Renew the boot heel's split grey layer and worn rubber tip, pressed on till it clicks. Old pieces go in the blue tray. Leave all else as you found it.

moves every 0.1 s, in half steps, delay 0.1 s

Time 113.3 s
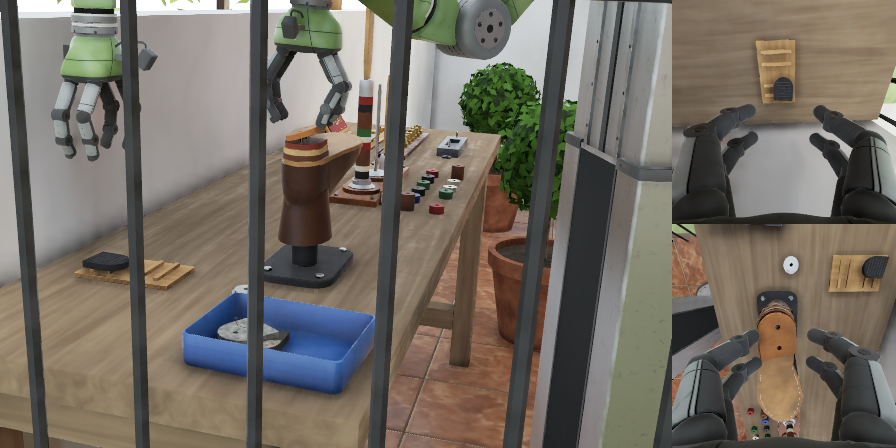C516 R485538533491600497404492527058t519462647i518536647m482537647r482462647e553509567 L417551519500600500466500406064t519540647i518460647m482460647r482540647e490478494

R442480567496502524500t500493500r500493500
R439484570503502518500
R439484570505500510500e468496496
R440484569506500506500e459488497 Le497504501
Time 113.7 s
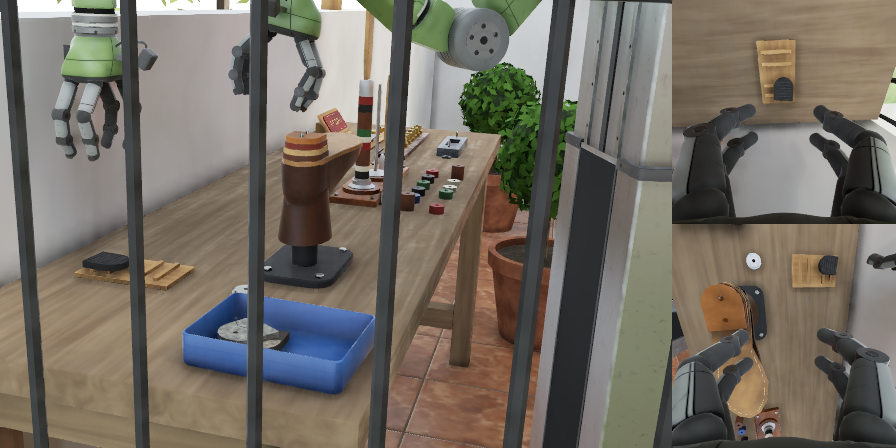C516 R473534546477597495406479528075t519454647i518545647m482546647r482453647e552512567 L417551520500600500466500406064t519540647i518460647m482460647r482540647e490478494

R442484567508502507500e454490500
R448486563506502506500e457496503
R455488555504500508500e465496505
R469492536504500508500
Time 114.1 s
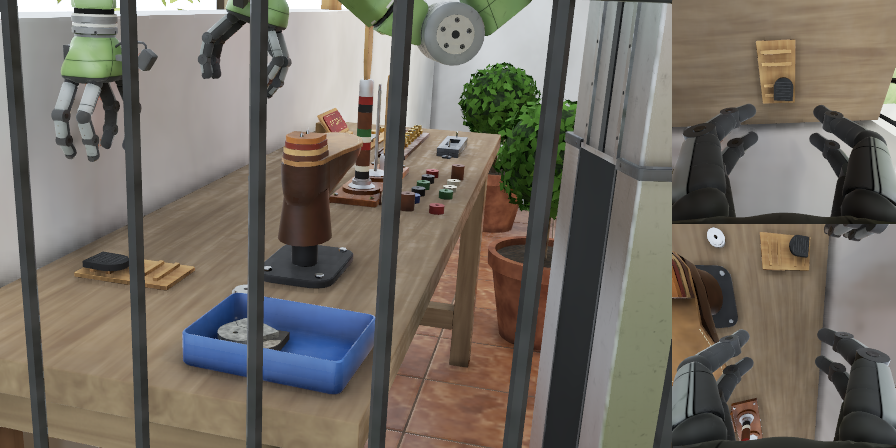C516 R460531561473596498407474528076t519454647i518546647m482546647r482453647e543510567 L417551519500600500466500406064t519540647i518460647m482460647r482540647e490479494

R482494522
R493496508
hold
hold
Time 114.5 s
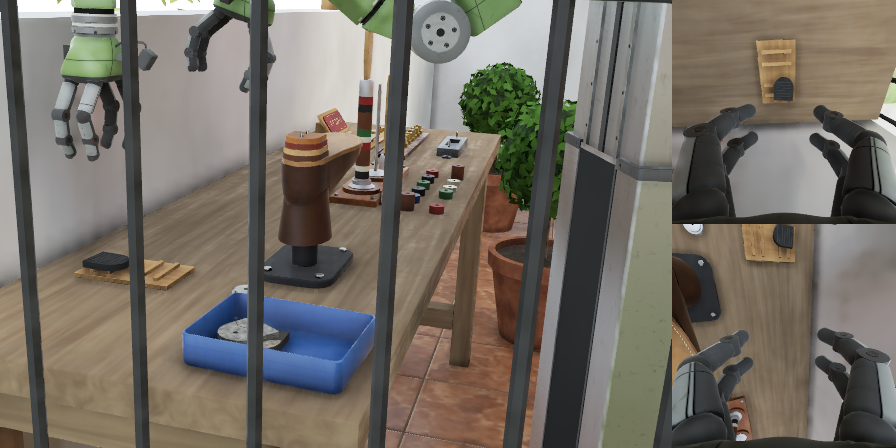C516 R454530567470595500408471527076t519454647i518546647m482546647r482453647e539510568 L417551520500600500466500406064t519540647i518460647m482460647r482540647e490479494

hold
R503498499
hold
hold
R503498497
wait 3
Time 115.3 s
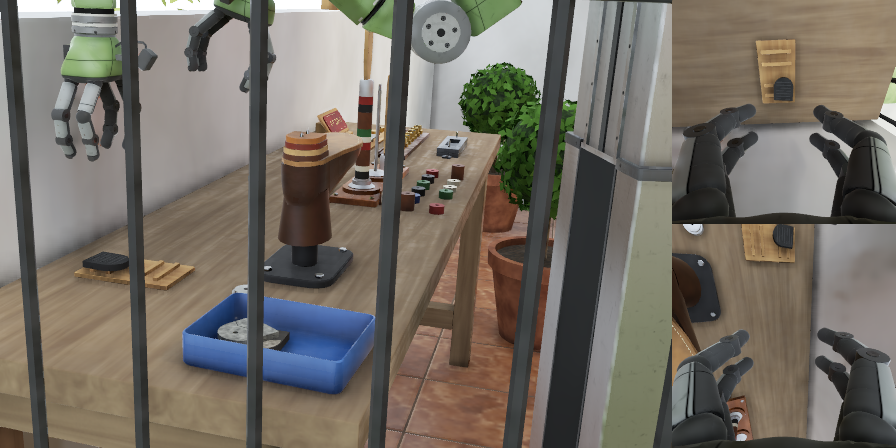C516 R454530567470595500408471527076t519454647i518546647m482546647r482453647e539510568 L417551520500600500466500406064t519540647i518460647m482460647r482540647e490479494

R503502499 L503502499
R503510499e498512499 L503510499e496508501
R503524499e498526499 L505524497e497524501
R503536499e498538499 L505538497e497534501
R501546498e500544500 L503546499e496538501
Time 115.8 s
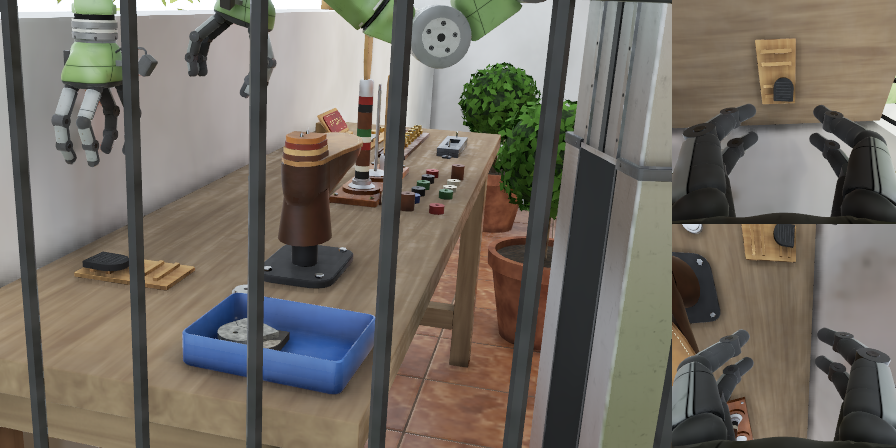C516 R454533567470595500408471527076t519454647i518546647m482546647r482453647e540513568 L417554520500600500466500406064t519540647i518460647m482460647r482540647e490482494

R501546498e500546500 L503546499e496540501
R503544499e498544499 L503544499e497542501
R503542497e498544499 L503542499e497544501
R503540497e498544499 L503540497e497542501
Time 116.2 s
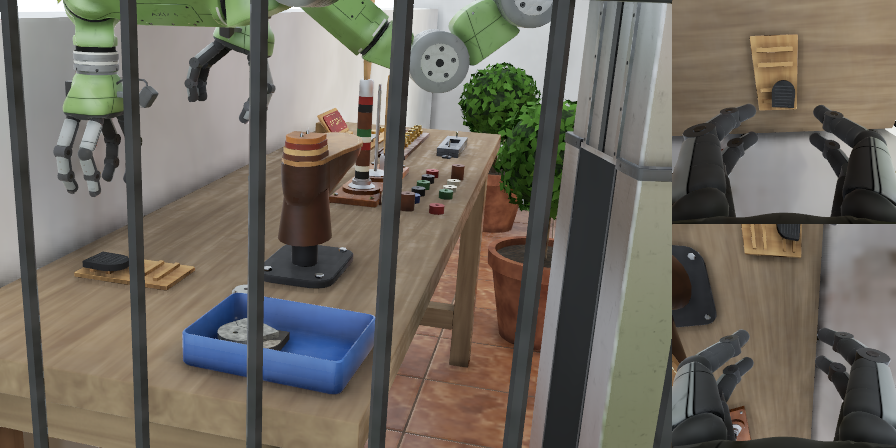C516 R454543567470595500408471527076t519454647i518546647m482546647r482453647e540522568 L417565520500600500466500406064t519540647i518460647m482460647r482540647e490491494

R503542499e498544499 L503540497e497540501
R503540499e497544501 L503540499e497540501
R503542499e498544499 L504542499e497542501
R501540498e498542499 L504540499e497542501
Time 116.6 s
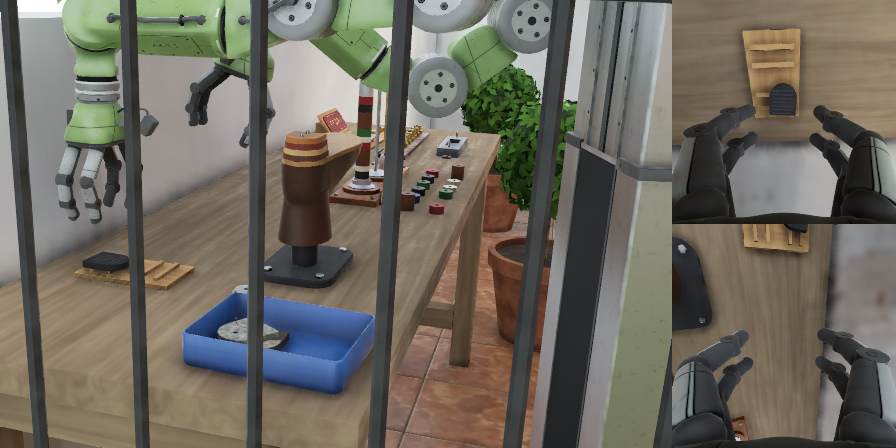C516 R454554567470595500408471527076t519454647i518546647m482546647r482453647e540535568 L417576520500600500466500406064t519540647i518460647m482460647r482540647e490503494

R503538499e497542501 L503538497e497540501
R503536499e497540501 L503536497e497538501
R503532499e496536501 L503530499e497536501
R503520499e496528501 L503520499e497528501
